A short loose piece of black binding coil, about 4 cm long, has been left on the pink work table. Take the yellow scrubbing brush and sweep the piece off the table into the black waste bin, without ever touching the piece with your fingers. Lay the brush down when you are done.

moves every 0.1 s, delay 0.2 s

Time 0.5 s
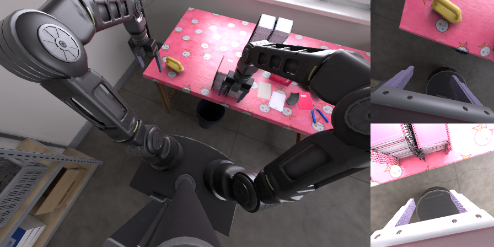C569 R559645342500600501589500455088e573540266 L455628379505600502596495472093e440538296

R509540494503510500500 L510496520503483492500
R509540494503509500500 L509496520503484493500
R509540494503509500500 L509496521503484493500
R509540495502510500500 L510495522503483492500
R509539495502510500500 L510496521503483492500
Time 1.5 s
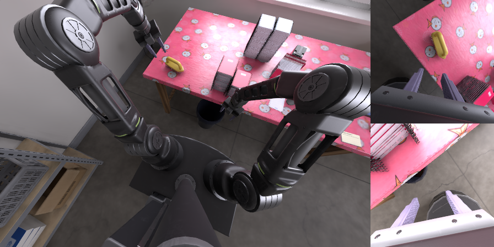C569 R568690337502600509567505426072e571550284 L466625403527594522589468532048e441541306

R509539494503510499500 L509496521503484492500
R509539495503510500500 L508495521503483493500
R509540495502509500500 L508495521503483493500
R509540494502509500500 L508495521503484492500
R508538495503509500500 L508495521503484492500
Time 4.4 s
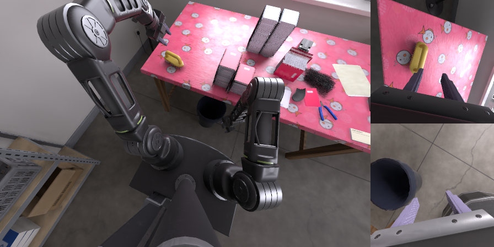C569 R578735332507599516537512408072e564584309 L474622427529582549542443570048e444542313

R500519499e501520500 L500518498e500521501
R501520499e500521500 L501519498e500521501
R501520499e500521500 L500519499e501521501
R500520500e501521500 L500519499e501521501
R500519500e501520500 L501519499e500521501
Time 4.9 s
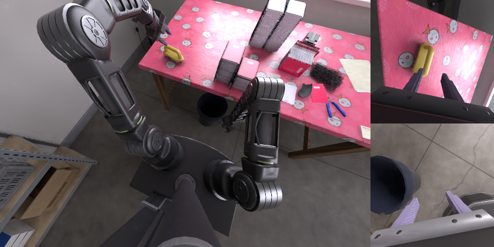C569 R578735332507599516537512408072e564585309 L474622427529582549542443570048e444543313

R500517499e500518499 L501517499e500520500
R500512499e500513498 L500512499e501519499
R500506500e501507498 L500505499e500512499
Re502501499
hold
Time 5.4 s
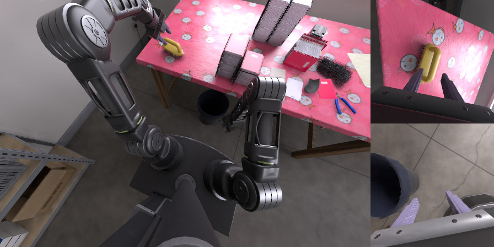C569 R578733332507599516537512408072e564583308 L474621427529582549542443570048e444542312

hold
R500500499
hold
R500503506501500499500
R500507515501501497500
R500511524501501496500
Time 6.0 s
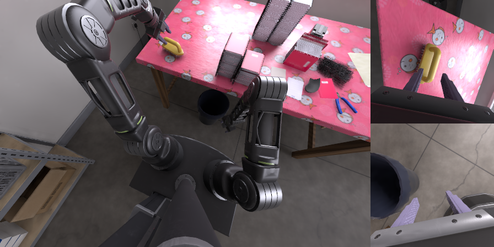C569 R577733332507599516537512408072e564583308 L474620427529582549542443570048e444543312

R500514533502501495500
R500517538503501494500
R500517540503500494500
R501517538503500494500
R500515536503501494500
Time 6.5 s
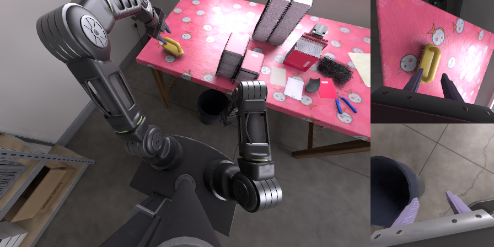C569 R577740347515597518536512408072e554593312 L474620427529582549542443570048e444543312

R500512528503501495500
R499508520502500497500
R501504511
R501501504501500499500
hold
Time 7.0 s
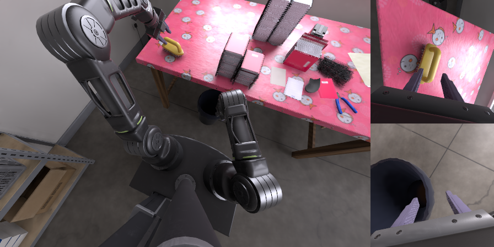C569 R578748364524595522537512408072e546608313 L474620427529582549542443570048e444543312

hold
hold
hold
R505508502 L502506505500502500500
R510517506500500500490 L503513511500504500497
R512523507 L505518514500505501500
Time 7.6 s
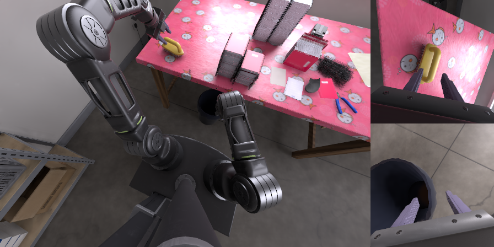C569 R578749365525594522537512408072e546611313 L474621428530582549542443570048e445544314

R510524507 L506518514501504500500
R508526506 L507518512501503500500
R507526506 L507518511
R506522505 L507515508
R505516503 L506511506
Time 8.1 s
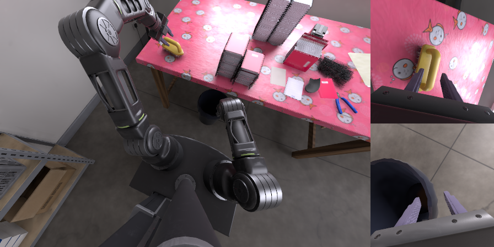C569 R583761369525594522537512408062e551624311 L477630435533582547547443567045e446549322

R503508502 L503506503
hold
hold
R499499499501500500460 L501498499500500500460
R500500499501500500460 L501498499500500500460
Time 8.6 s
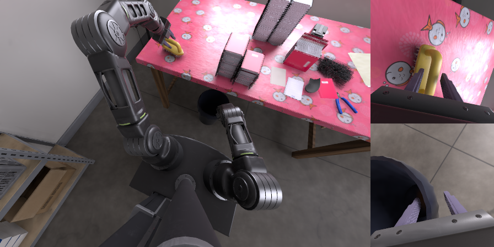C569 R585768370525594522537512408062e555635308 L479636438533582547547443567045e447553326

R500500499500500500460 L500499499500500500460
hold
R500499500500500501460 L501498499500500500463
R500499500500500501460 L501498498
R500499500500500500466
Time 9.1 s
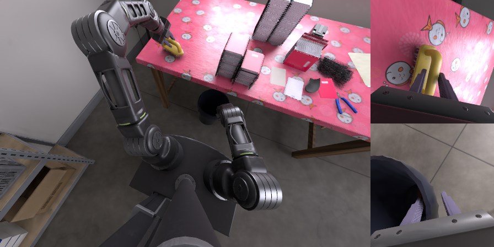C569 R585769370525594522537512408043e554635308 L479636438533582547547443567028e447553326

L500499499
hold
hold
hold
hold
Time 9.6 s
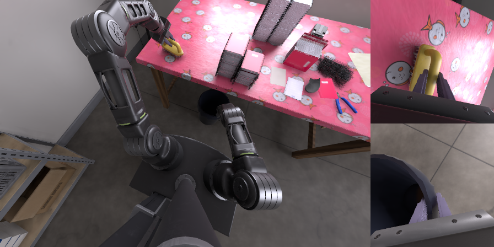C569 R585768370525595521537511408023e555635308 L479635438533582547547443567024e447553326

hold
hold
R501500502
hold
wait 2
R499489501503499500500 L501492499
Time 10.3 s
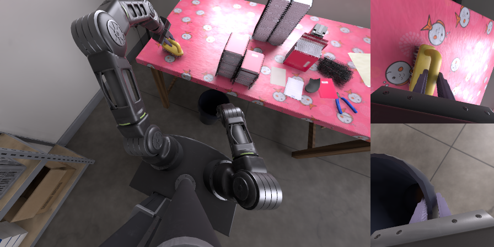C569 R585768370525595520537510408023e555635308 L479635438533582547547443567024e447553326

R495481501503497500500 L502486498
R484482504503492501500 L507482493501499500500
R475490502502486501500 L513484487500497500500
R471495502502483501500 L520490483500496500500
R470497502502483502500 L525496480500496500500
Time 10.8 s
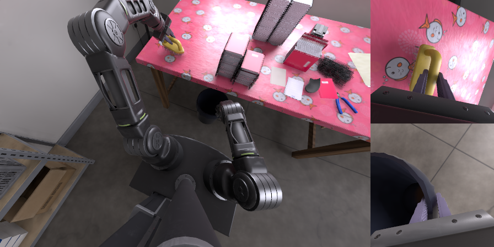C569 R579763370523594524549510413023e551627311 L482630435532582547546443568024e448549322

R471498501502484502500 L527498478500496500500
R470498501503484502500 L527498477500495500500
R470498502503484501500 L527499477500495500500
R470498502502484501500 L527499478500496500500
R470498500502484502500 L527498478500496500500
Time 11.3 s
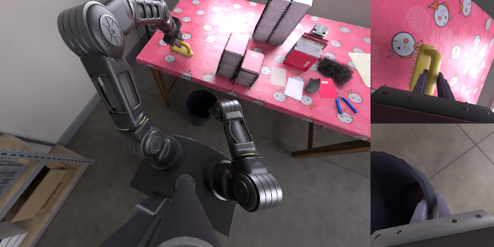C569 R564763371514595530572511432022e548624311 L494629425528582550540443571024e452544316

R470497501502483503500 L527498478500495500500
R471497501502484502500 L525499479499495500500
R472499500502485502500 L524499480500496500500
R476502500502488503500 L519501483500497500500
R484504500502492503500 L515502488500498500500
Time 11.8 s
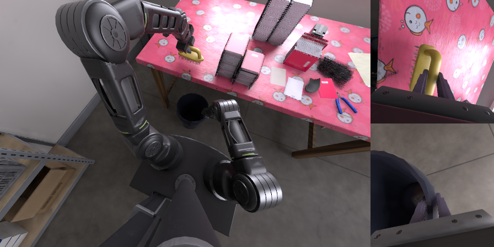C569 R548763371504595532590510458022e545623311 L508629414524582552534443575024e457539310

R492508500502496503500 L508506493
R496511500 L503507496500499500500
R500507498 L500505498
R499500499
hold
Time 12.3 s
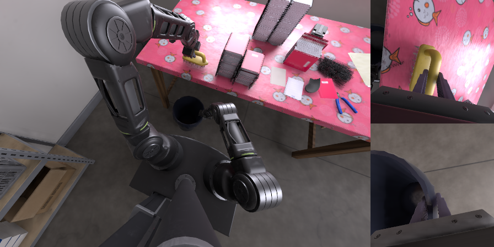C569 R542768371500594533594511469022e544629310 L514632410522582553532443576024e461538308

L501498499
R499498500501500503500
R499498500501500504500
L500502497
L500507495500501500500
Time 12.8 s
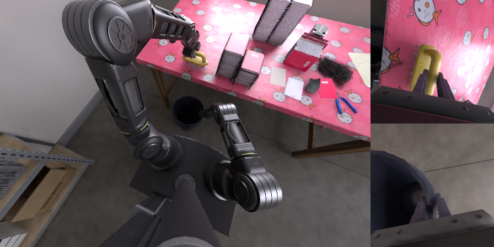C569 R542768371499595533594512469022e546629310 L514632410522582553532443576024e461539308

L498508491500502500500
L495504486
L493501482
L494499481
L493499482
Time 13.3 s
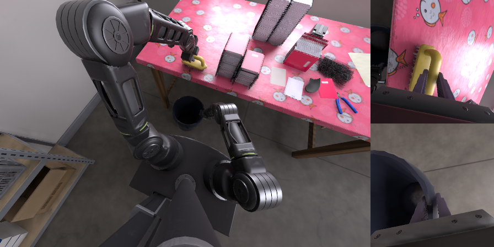C569 R542768371499594533594512469022e546629310 L512635406523582552533443575024e460538307

L493499482
L493499482
L493499482
L493499482
L493499483
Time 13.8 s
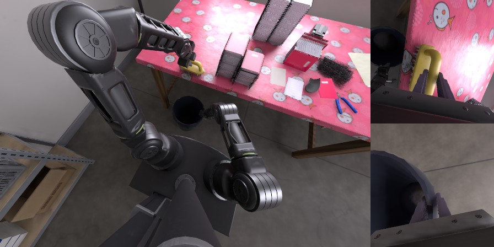C569 R542768371499594533594512469022e546629310 L508635397523582552533443575024e454536300

L496499487
L498499493
hold
hold
R502488500501501503500 L500490500
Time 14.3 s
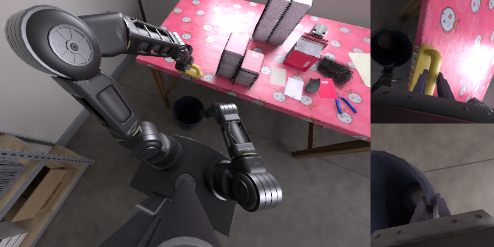C569 R542768371499594533594512469022e546629310 L505635391523582552533443575024e448535296

R506480500501504503500 L498482503
R516483500502510503500 L491485515500502500500
R525494499501515502500 L484493527500504500500
R529499499501517502500 L481498534501504500500
R529498500501517503500 L480498536501504500500
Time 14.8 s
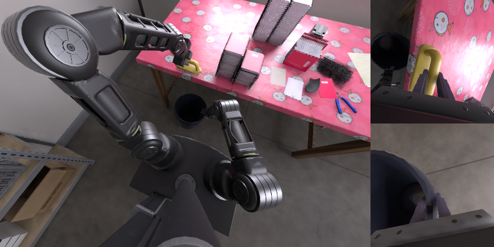C569 R549763371503594533589512456022e546623311 L502631398524583551535444575024e448536297

R530497499501517503500 L479498536501505500500
R530497500502517502500 L480498535501505500500
R530498499502517502500 L480498535501504500500
R530498500502517502500 L480498535501505500500
R530498500502517502500 L480499535501505500500
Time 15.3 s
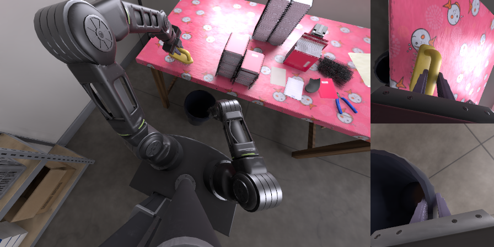C569 R566763371514595529569512428022e548624311 L490630418529582549541443571024e452540309

R529498500503516502500 L480499534501504500500
R528498500503516502500e509506500 L483498530501504500500
R526499500503515502500e509507499 L486499524500503500500
R520502500503510501500e510510498 L491503514
R513506500503506501500e510512497 L496507506501501500500
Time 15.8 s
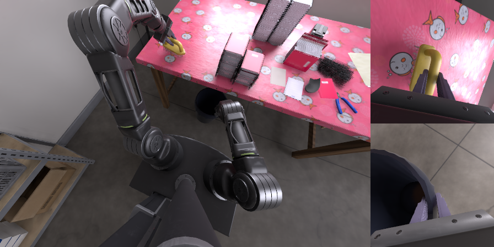C569 R580763370521595523545511411022e552627311 L481631434532582547546443568024e452547321

R505510501e507515497 L498508502
R501511501e506515497 L499509500
R499506501503500501500e504509498
Re502504499 L501500498
Re502500501
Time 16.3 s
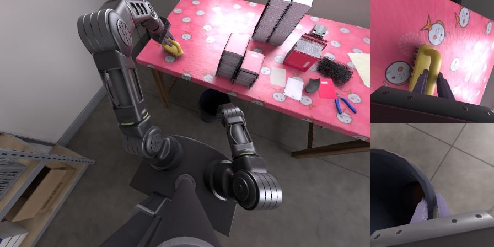C569 R585769370524595520537511408022e555636308 L479636438533582547547443567024e452551326

R499498501504500501500e502498502
R500498501e501499502
Re501501501
Re502499502
R500498501504500500500
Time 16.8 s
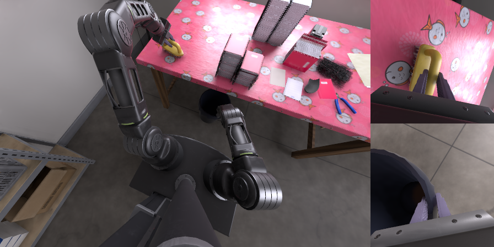C569 R585770370523595521537512408022e555636308 L479636438533582547547443567024e452551326

hold
R499499501500500500540 L500499499500500500523
R500499501500500500540
R500499501502500500540
R500499500503500501540
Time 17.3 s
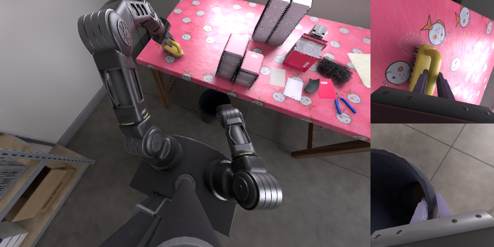C569 R585770370525595520537510408023e554638307 L479636438533582547547443567024e452552326

R500501497502500501532
hold
hold
hold
R500498499 L500497498
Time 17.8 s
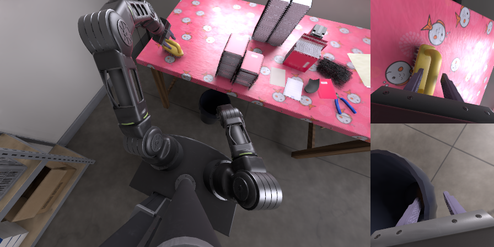C569 R585770371525594523537512408064e554637308 L479637438533582547547443567047e452552326

R498488497 L498492495
R495477495 L495485491
R492467492 L493479488
R490463488499500500540 L492475487500500500540
R488464483499500500540 L492472487500500500540
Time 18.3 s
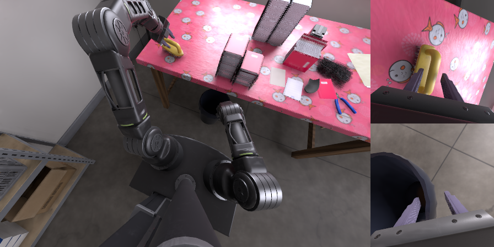C569 R583761369524594523537513408064e550625311 L477631435533582547547443567047e450549322

R486468476500500500540 L492469488500500501540
R484474468500500500540 L494468489500500501540
R484481463499500500535 L495470490500500500540
R488488468 L496477492500500500540
R492492478 L497484495500500500534
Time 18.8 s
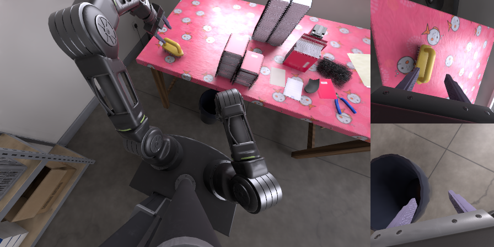C569 R576746357524594523537513408088e542606312 L473617430533582547547443567071e448544315

R496496488 L499492497
L500497498
hold
hold
hold
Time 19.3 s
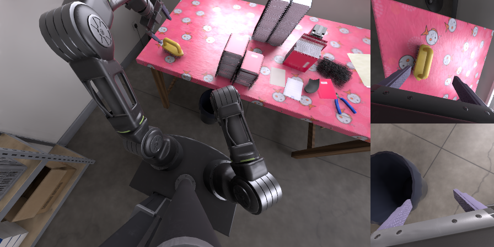C569 R572743349524594522537512408110e536600311 L472612428533582547547443567110e447542312

hold
hold
hold
hold
R500499499
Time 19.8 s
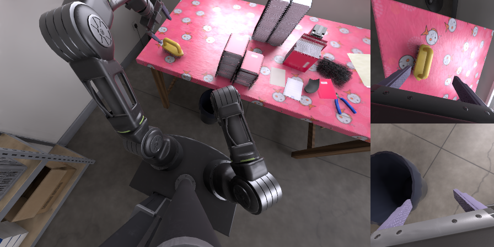C569 R573743349524594522537512408110e537600311 L472612428533582547547443567110e447542312

hold
hold
hold
hold
hold
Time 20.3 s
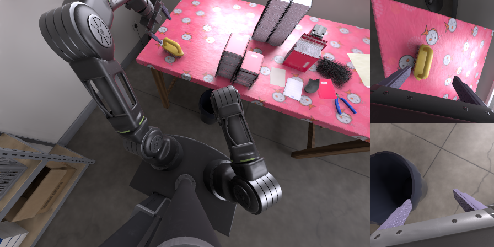C569 R573743349524594522537512408110e537600311 L472612428533582547547443567110e447542312

done
